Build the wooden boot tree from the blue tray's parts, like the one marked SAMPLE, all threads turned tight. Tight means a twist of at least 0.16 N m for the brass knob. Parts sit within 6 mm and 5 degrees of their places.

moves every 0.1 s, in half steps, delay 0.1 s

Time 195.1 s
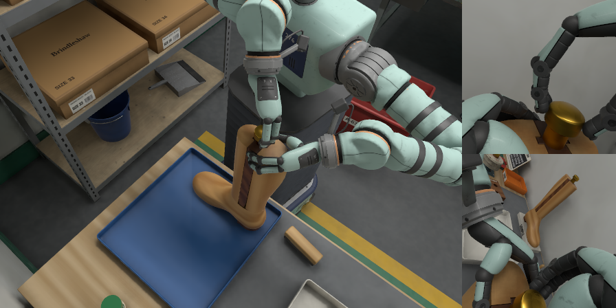C556 R523634351500600500524500403033t513517604i518562605m503563606e478604435 L522646349429541558563500578050t513492604i518430605m503430605e638654348

R501498503500426500500
R501498503498458499500
hold
hold
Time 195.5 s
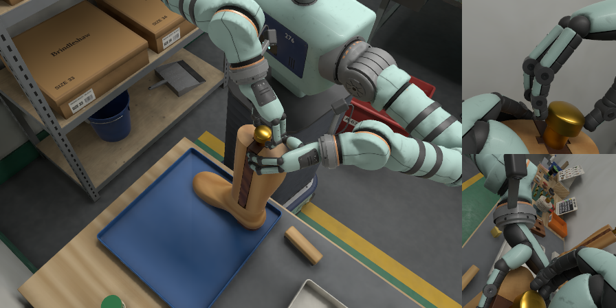C556 R523635350501600500555500417035t512516604i518563605m503563606e476612431 L523646349429540558563500578050t513492604i518430605m503430605e638654348

hold
hold
hold
R499496504499508502500t500504500i500495500m500495499
R497496505499518502500t501507500m500497499
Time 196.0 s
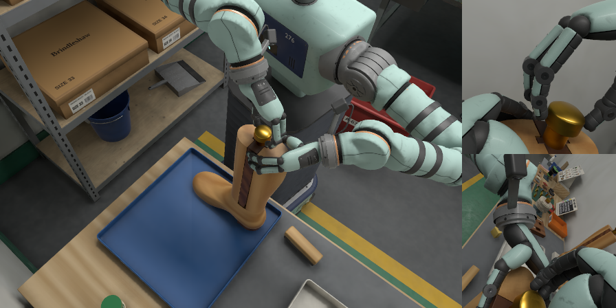C556 R523635350501600500554500416035t512516604i518563605m503563606e476612432 L522646349429540558563500578050t513492604i518430605m503430605e638654348

R497496505500540500500t500501500i500499500
R499496504500562500500t500503500i500497500m500498500e518448520
R501496503500570500500t501513497i499490498m500494499
R502496504500572500500t502524493i499484496m500491498
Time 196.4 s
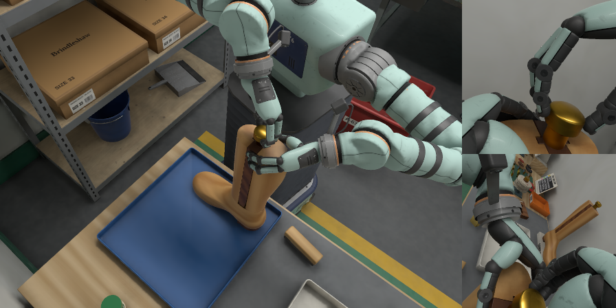C556 R522635351500600500521500402029t512519604i518560606m504560605e479602436 L522646349429541558563500577050t513492604i518430605m503430605e638654348

R501496503500572500500t502520494i499487496m500493498
R499496502500568500500t503514496i499491497m500495498
Rt504504499i499497499m500498499
R499496504499496502500t504499500i500501500m500501500
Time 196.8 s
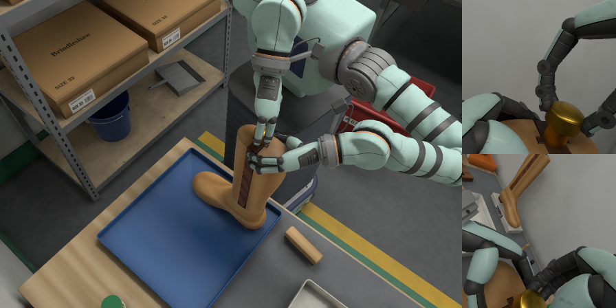C556 R523634350500600500472500404026t507521604i519558605m503559605e489594437 L522646349429540558563500577050t513492604i518430605m503429605e638654348

R498498506500450500500t504498500i500502500m500502500
R498498506500414500500t503498500i500502500m500503500
R498498503500398500500t501498500e443574477
R499498502500396500500
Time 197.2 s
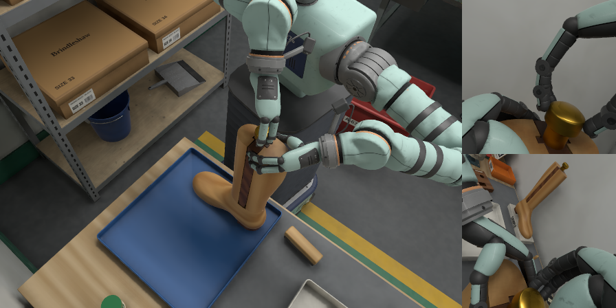C556 R522634351499600500517500401031t511518604i518562605m503562605e478605435 L522646349429541558563500578050t513492604i518430605m503430605e638654348

R503498502500396500500i500502500m500501500
R502498504500404500500t501502501i499498500m500498500
R501498503498446499500t501502500m500499500
R499498504498498499500t502511498i499492498m500496499
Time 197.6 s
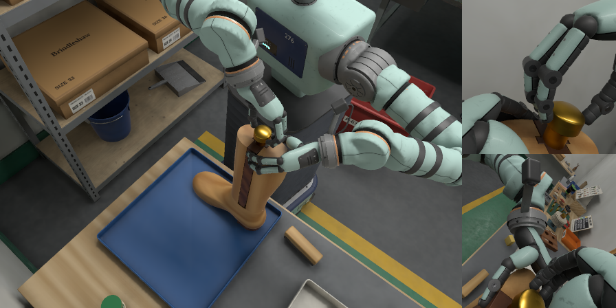C556 R522634350500600500578500437031t512518604i518561605m503562605e480617427 L523646349429540558563500578050t513492604i518430605m503430605e638654348

R498496506500550500500t501500500i500499500m500499500
R498496506502588501500t501510498i500493498m500497499
R501496506500602500500t503521494i499486496m500494498e504424537
R503498502498604499500t503528490i499482494m500491497
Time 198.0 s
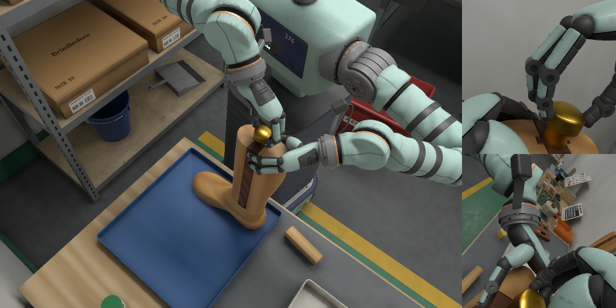C556 R522634351500600501543501410027t512520604i518559605m503560605e477606434 L522646349429541558563500577050t513492604i518430605m503430605e638654348

R502498501500604500500t504525491i499484495
R499496502500596500500t506519495i499488497m501493498
R497496501497556501500t506506499i499496499m500498499
R495496504499504502500t505499500i499502500m499500500
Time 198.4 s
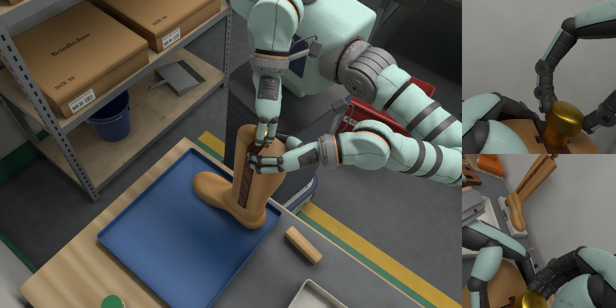C556 R523634350500600500474500403025t505522603i519557604m504561605e489594437 L522646349429540558564500577050t513492604i518430605m504429606e638653347

R497498505500452500500t504498500i499503500m500502500
R497500505501414498500i499502500m500502500
R498498503501398498500
R501498503500394500500
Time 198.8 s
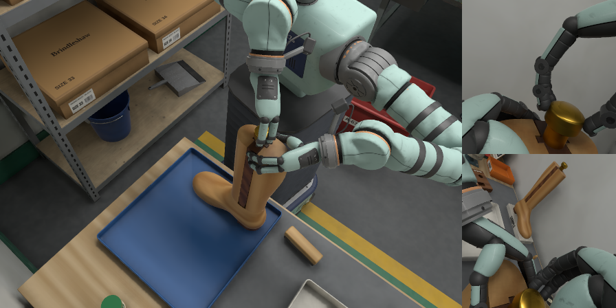C556 R522634351500600500516500401030t509519603i518561605m503562604e478605434 L522646349429541558563500577050t513492604i518430605m503429606e638654348

R502498504500394500500m500499500
R502498504499404497500t503498501i500499501m500499501
R501498503499446497500t503504500i500499500
R501498503498498499500t504516497i499491498m501496499e502496501
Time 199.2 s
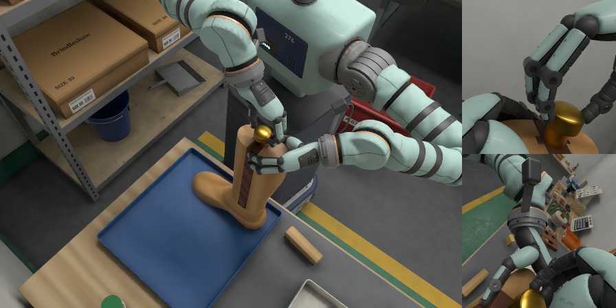C556 R522635351500600500577500437031t511518604i518561605m503561605e480617427 L523646349429540558563500578050t513492604i518430605m503429606e638654348

R499496504499550502500t504527492i499484496m501492498
R498496506500588500500t503526491m500492497
R499496504500602500500t505524492m500492498
R501496503500604500500t507519494i499489497m500493498
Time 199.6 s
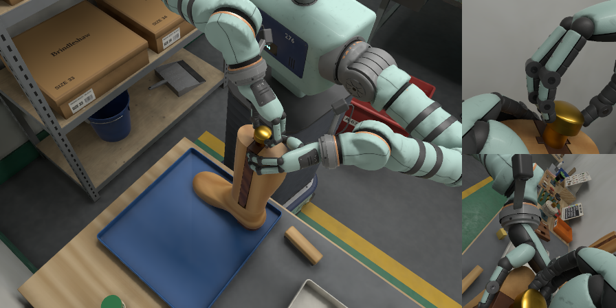C556 R522635351500600500543500410025t507522603i519558605m503561605e477606434 L522646349429541558563500577050t512492604i518430605m503429606e638654348

R502496501500604500500t510515497i498492498m500495499
R502496501498598499500t510509499i498495499m500498500
R502496504497556501500t504503500i499497500m500501500
R502496504499504502500t500499500i501499500m500502500
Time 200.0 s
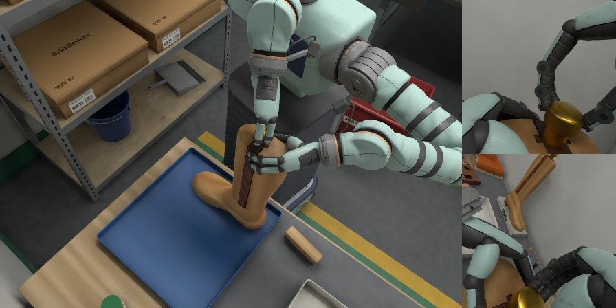C556 R522634350500600500473500404025t505522603i518560605m503559605e489594437 L523646349429540558564500577050t512492604i518430605m503429606e638654348

R499498504502450501500t499498500i501500500m500503500
R499498504501412498500t500498500i501500499m500503500e434556486
R498498503501400498500t500497500i500501499m500503500 Lt504462489m500514496
R499498504500396500500m500503500
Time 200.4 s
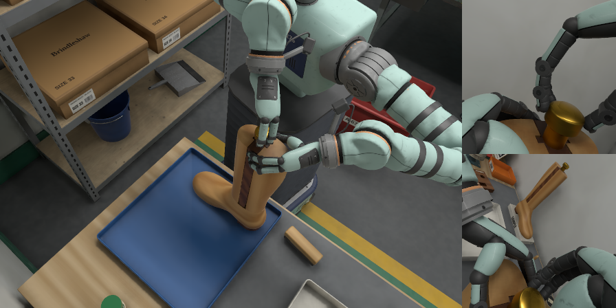C556 R522634351500600500517500401029t505520603i520561605m503562605e478604435 L522646349429541558563500577050t513492604i518430605m503429606e638653348

R502498504500396500500m500501500
R502498501498404499500t508501501i498499500m500498500
R501500503498446499500i498497500m500496500
R499500504500498500500t507500501i499497501m500496501
